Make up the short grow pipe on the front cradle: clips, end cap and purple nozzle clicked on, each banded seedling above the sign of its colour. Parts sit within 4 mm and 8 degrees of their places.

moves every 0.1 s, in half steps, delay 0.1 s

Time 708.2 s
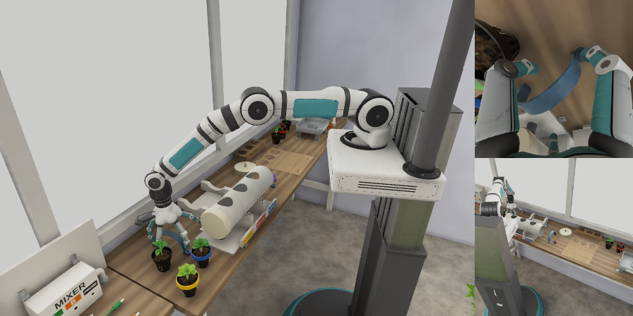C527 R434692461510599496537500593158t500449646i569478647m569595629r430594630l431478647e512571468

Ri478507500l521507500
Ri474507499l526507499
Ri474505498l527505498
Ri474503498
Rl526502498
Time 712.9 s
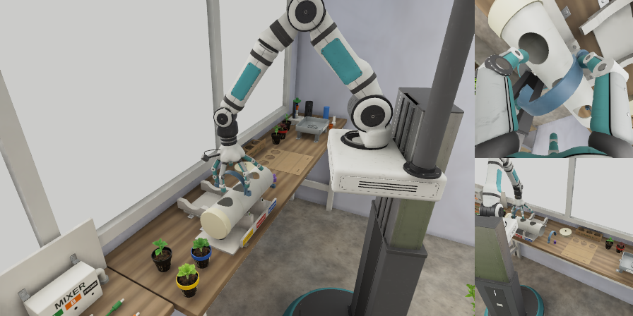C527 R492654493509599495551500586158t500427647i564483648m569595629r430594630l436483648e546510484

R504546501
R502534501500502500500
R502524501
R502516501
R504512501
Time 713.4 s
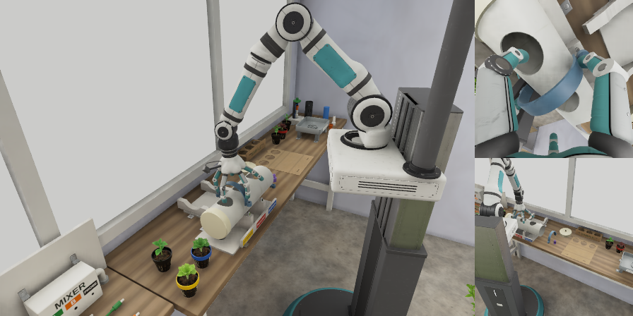C527 R492664493509599495552500586158t500427647i564483648m569595629r430594630l436483648e540515485

R502508501
R502506501
hold
hold
hold
R502512501498500501500
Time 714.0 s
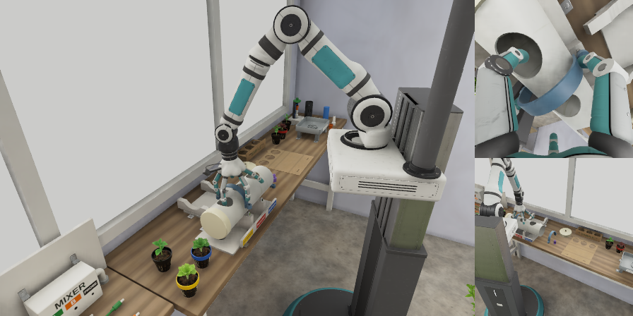C527 R492665493509599495552500586158t500427647i564483648m569595629r430594630l436483648e539516485

R502524501496500501500
R501524502496500501500
R499518502
R502516501498498501500
R502512501
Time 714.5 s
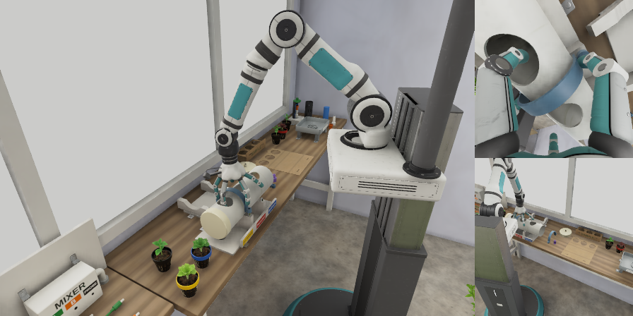C527 R492670493509599492552502586158t500427647i564483648m569595629r430594630l436483648e536519487

R504506501
hold
hold
hold
R502508501501500502500
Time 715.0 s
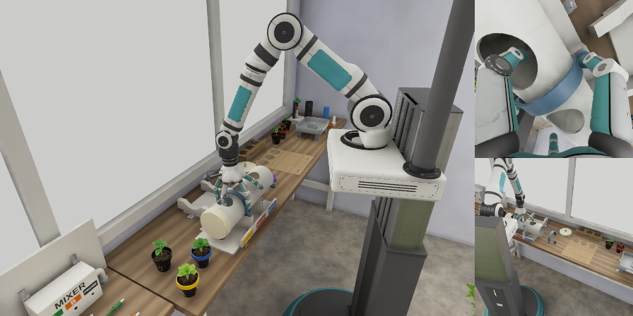C527 R492672493508599492551503586158t500427647i564483648m569595629r430594630l436483648e535521487

R504520501505500506500
R506524502506500508500
R506530500505500510500
R507534498505500510500
R507532498506500508500
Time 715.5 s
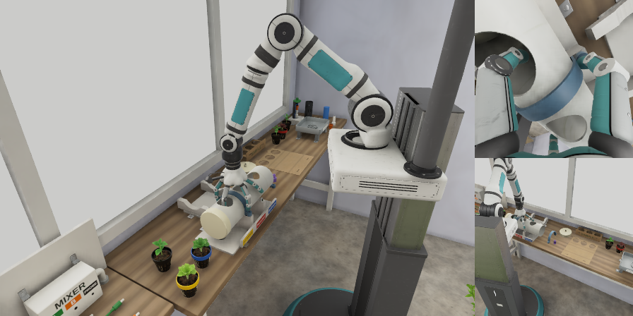C527 R492675493500600495551504586158t500427647i562484646m569595629r430594630l433482646e534521487

R506520500
R504506499
R504498501
R504492501
hold
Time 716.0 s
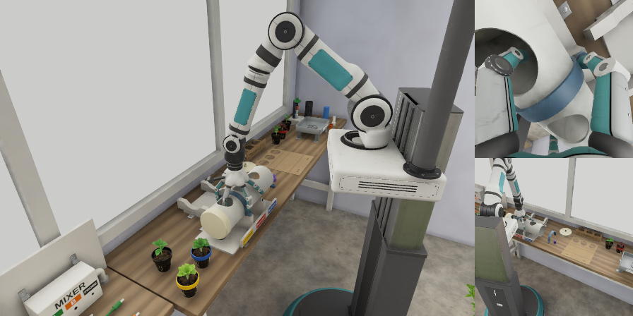C527 R492675492498600497550504586158t500427647i563483647m569595629r430594630l434482646e535520486

hold
Ri505498501l496498501
R504496501i513496500l488496500
Ri516495499l486496499
Ri515494498l486495498
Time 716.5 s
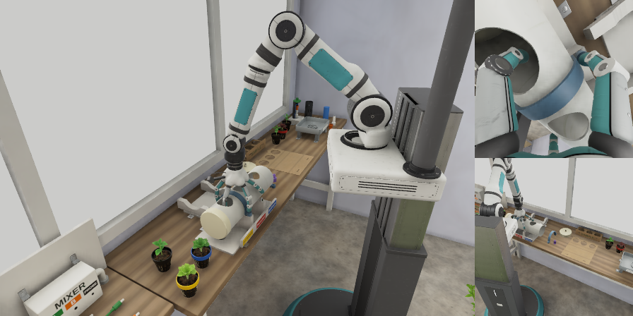C527 R492675492498600497550503586158t500427647i574480647m569595629r430594630l425479647e536520486

Ri507496499l495497499
Ri500497500l500498500
Ri497498500l503499500
Rt500501500l503499500
Rt500502500
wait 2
R502474501
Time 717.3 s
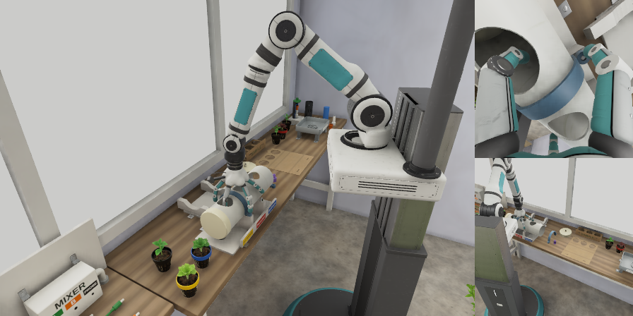C527 R492675492499600497550503586158t500428647i578475646m569595629r430594630l422475646e536520486

R502448501
R502428501
R503418505
R510416522
R520426546
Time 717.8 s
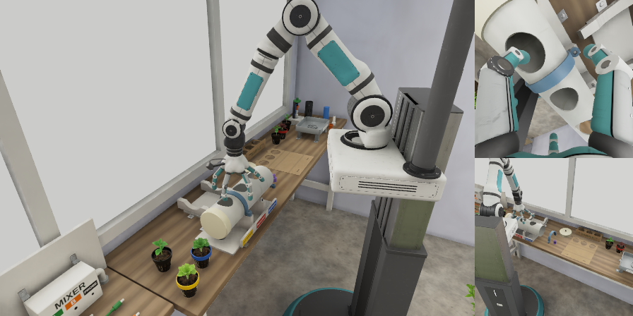C527 R493656494498600498550503586158t500429647i578475646m569595629r430594630l422475646e548508484

R531448572500502500500
R540468591502502499500
R543482600
R544492603
R546500604
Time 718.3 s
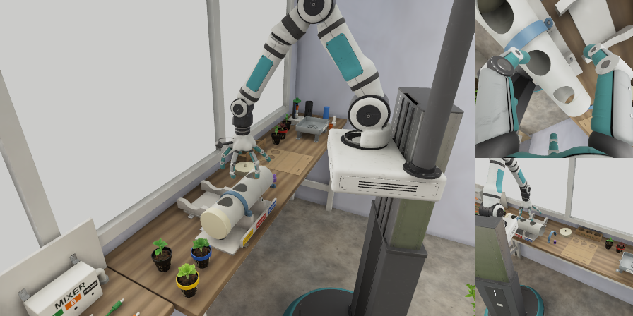C527 R503648517498600498551502586158t500429647i578475646m569595629r430594630l422475646e558503493

R545504601
R543508600502500499500
R544514599
R544520599
R544526599502500499500
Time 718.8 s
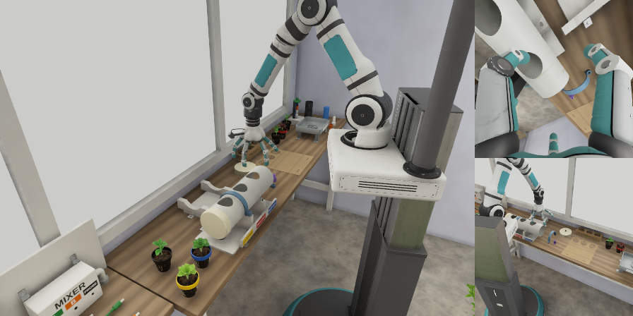C527 R513651542499600498551502586158t500429647i578475646m569595629r430594630l422475646e561506503

R542532596
R542540592
R538552584
R534562575
R524570551502500499500
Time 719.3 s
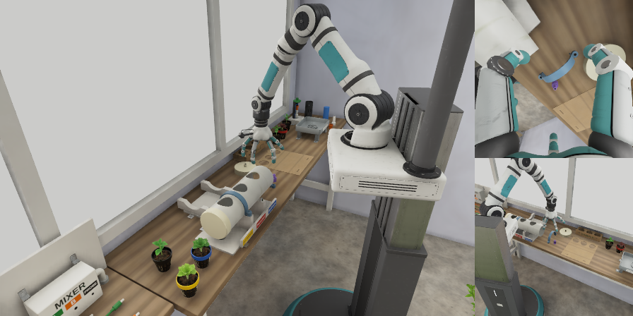C527 R523662567499600499551501586158t500429647i578475646m569595629r430594630l422475646e561515520

R515568527
R506552508
R502532501
R501514496
hold
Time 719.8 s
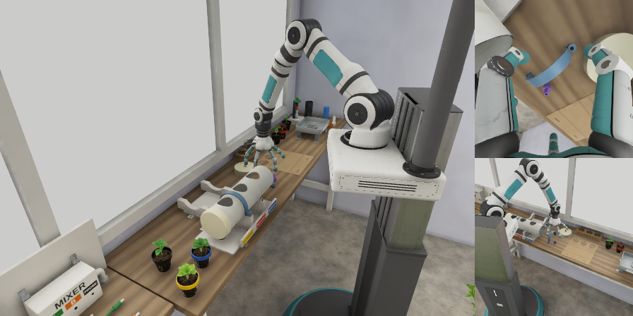C527 R526677573500600499551500586158t500429647i578475646m569595629r430594630l422475646e558527530

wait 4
R501498496
hold
hold
hold
R501522498
